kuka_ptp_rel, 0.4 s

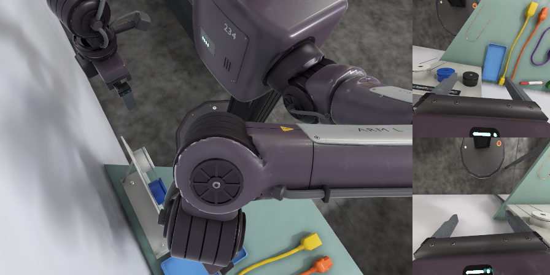R joints 156 18 -122 117 -53 52 -172, 378 -48 1075, -1 0 -100, 0 100 0, 110. L joints -8 136 28 115 -80 47 135, 401 304 1097, -1 0 -100, 0 100 0, 110. Torso joints 660. Base. Camera 421 304 1577, -25 -26 -93, -82 57 6

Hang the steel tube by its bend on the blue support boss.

R: PTP_REL {A1 -0.17, A2 -0.18, A3 -0.24, A4 -0.35, A5 0.03, A6 0.05, A7 -0.28}
L: PTP_REL {A1 -0.52, A2 0.26, A3 0.00, A4 -0.43, A5 0.23, A6 -0.02, A7 -0.09}
SET_base({forward -86.0, left 0.0, turn_left 0.06})
